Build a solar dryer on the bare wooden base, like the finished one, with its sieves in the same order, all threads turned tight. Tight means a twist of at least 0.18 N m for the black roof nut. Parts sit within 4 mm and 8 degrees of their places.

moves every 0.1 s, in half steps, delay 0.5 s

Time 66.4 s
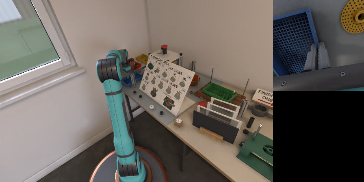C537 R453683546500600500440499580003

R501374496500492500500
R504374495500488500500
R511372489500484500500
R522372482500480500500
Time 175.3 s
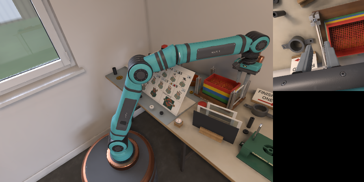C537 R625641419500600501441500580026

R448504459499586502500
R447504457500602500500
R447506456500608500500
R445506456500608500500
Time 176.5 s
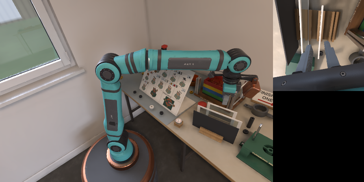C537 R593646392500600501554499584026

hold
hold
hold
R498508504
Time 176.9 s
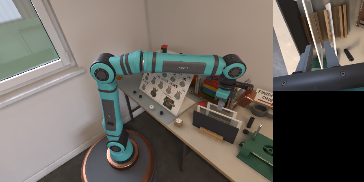C537 R587649387500600500567500574026

R500520506
R500536506
R500544503
R499542501
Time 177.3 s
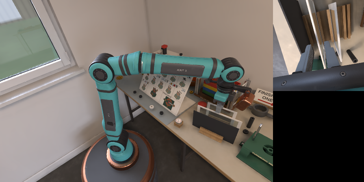C537 R587651386500600500567500574026

R499530501
R497516500
hold
hold
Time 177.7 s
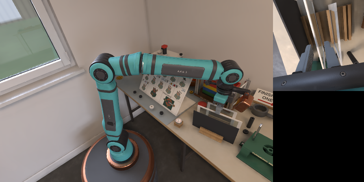C537 R587656387500600500567500574026

hold
R499496501500500500494
hold
R499496501500500500494
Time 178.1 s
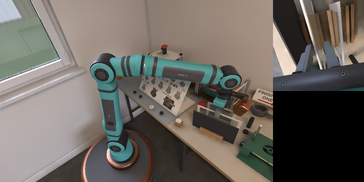C537 R587661387500600500567500574026

hold
R496498501500500500495
hold
R497498500500500500497
hold
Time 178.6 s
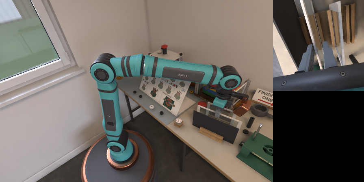C537 R587661387500600500567500574014

R499496501499500499497
hold
hold
R497498500500500500504
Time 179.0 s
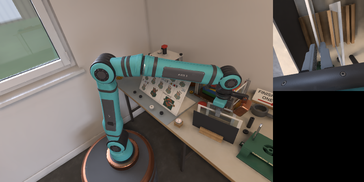C537 R587661387500600500567500574003

hold
hold
hold
hold
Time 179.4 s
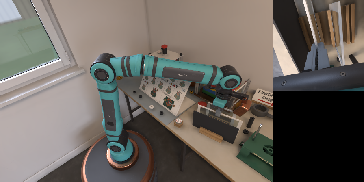C537 R587661387500600500567500574003

hold
hold
hold
hold
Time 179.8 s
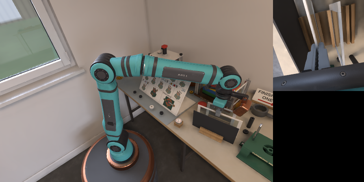C537 R587661387500600500567500574003

R497486500
R497472500
R497452500
R499440501
R499426501
R497416503
R498400507
R501388516500502500500
R508384536500504500500
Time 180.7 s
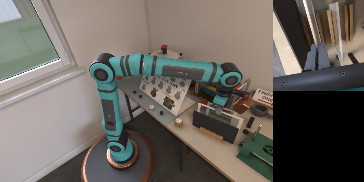C537 R587655387500600500567500574003

R514390557500508500500
R522408586500512500500
R529426607500516500500
R534448626501518501500
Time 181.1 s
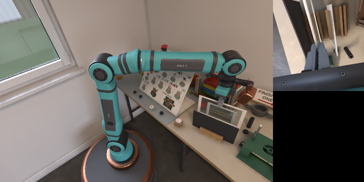C537 R587638388500600500567500574003

R536462635501518501500
R539474638503518500500
R538480636501516498500
R534490623501512498500
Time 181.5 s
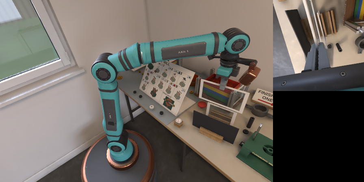C537 R591621401500600499572500570003

R528500605
R517510570502504501500
R509516542
R501512516
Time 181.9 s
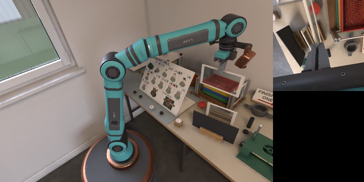C537 R598616424500600500579500561003

R498506506501500498500
hold
hold
hold
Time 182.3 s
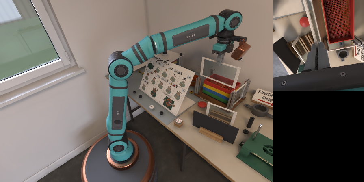C537 R603617439499600500581501558003

R497506500
R497516500
R497524500
R500526500
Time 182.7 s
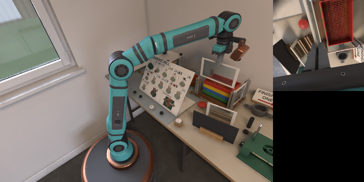C537 R603618440500600500581500558003

R497522500
R497518500
R497512500
R497508500
hold
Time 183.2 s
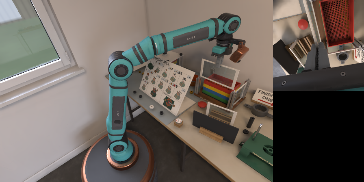C537 R603622440500600500581500558003

hold
hold
R497510500
R497524500
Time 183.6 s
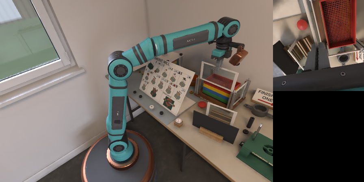C537 R603625440500600500581500558003

R497542500
R497552500
R496560502
R496562502
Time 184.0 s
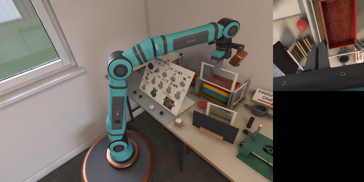C537 R603626440500600500581500558003

R496562502
R496562499
R497560500
R497558500
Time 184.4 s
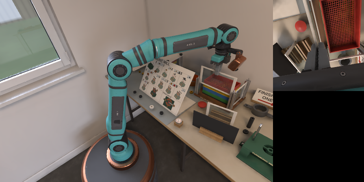C537 R603636440500600500581500558003

R497552500
R497544500
R497530500
R497520500
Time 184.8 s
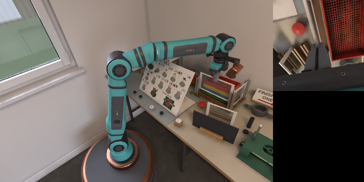C537 R603647440500600500581500558003

R497508500
hold
hold
R497498500500500500515
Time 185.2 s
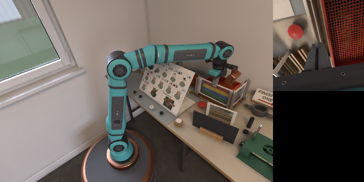C537 R603656440500600500581500558003

hold
hold
hold
hold
hold
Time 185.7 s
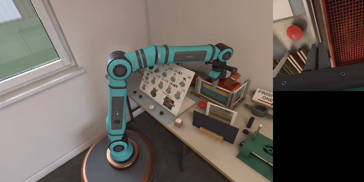C537 R603657440500600500581500558003

R497484500
R497470500
R497446500
R497432500
R495430496
R495438486500500500508
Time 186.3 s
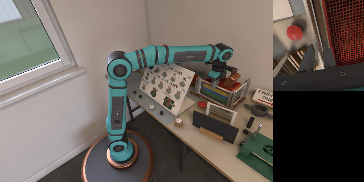C537 R603657440500600500581500558018

R491456461500496500500
R486472433500492500500
R481488400500486500500
R477502378498480499500
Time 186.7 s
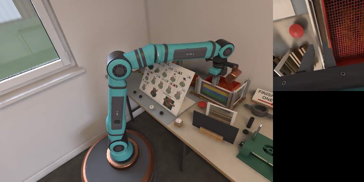C537 R603649440500600500581500558018

R474514365498476499500
R472522365498476499500
R477528377500480500500
R479532396499486501500
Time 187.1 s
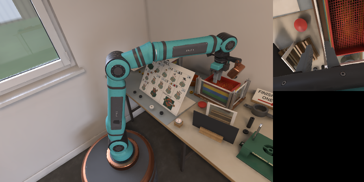C537 R601641432500600501579500561026

R484532429
R489528459
R495516483
R497506494499500499500
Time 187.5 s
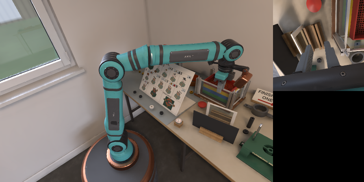C537 R597644409500600501570499571026

hold
hold
hold
R499508501
